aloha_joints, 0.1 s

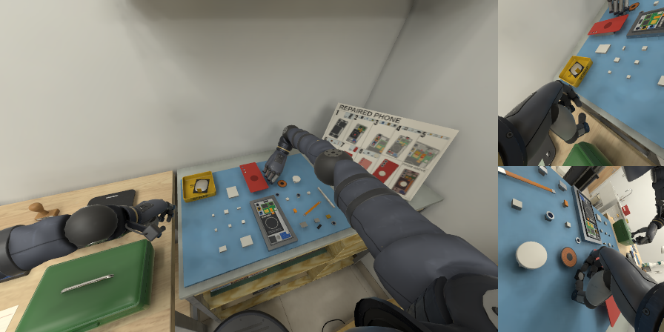R joints 77 18 -102 16 134 -101 -153, 609 -248 891, 12 23 -97, -81 59 4, 10, tips 18 29 106, 18 65 107, 7 43 75, -10 41 66, -21 39 59. L joints 82 63 -98 133 46 -58 57, 440 168 969, 0 0 -100, -90 43 0, 6, tips 18 -32 106, 18 -61 108, 7 -43 74, -10 -40 66, -21 -39 59. Torso joints 740. Base. Camera 131 -20 1457, 71 -18 -68, -24 -97 0
[1.435, 1.100, -1.717, 2.323, 0.805, -1.004, 0.992, 0.06, 0.018, -0.032, 0.106, 0.018, -0.061, 0.108, 0.007, -0.043, 0.074, -0.010, -0.040, 0.066, -0.021, -0.039, 0.059, 1.340, 0.313, -1.773, 0.271, 2.331, -1.761, -2.674, 0.10, 0.018, 0.029, 0.106, 0.018, 0.065, 0.107, 0.007, 0.043, 0.075, -0.010, 0.041, 0.066, -0.021, 0.039, 0.059, 0.740, 0.000, 0.000, 0.000]

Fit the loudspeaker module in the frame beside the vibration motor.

[1.435, 1.100, -1.717, 2.323, 0.806, -1.004, 0.992, 0.06, 0.018, -0.032, 0.106, 0.018, -0.061, 0.108, 0.007, -0.044, 0.073, -0.010, -0.040, 0.065, -0.021, -0.039, 0.060, 1.339, 0.311, -1.773, 0.266, 2.331, -1.763, -2.676, 0.07, 0.018, 0.031, 0.106, 0.018, 0.063, 0.107, 0.007, 0.043, 0.074, -0.010, 0.041, 0.065, -0.021, 0.039, 0.059, 0.740, 0.000, 0.000, 0.000]
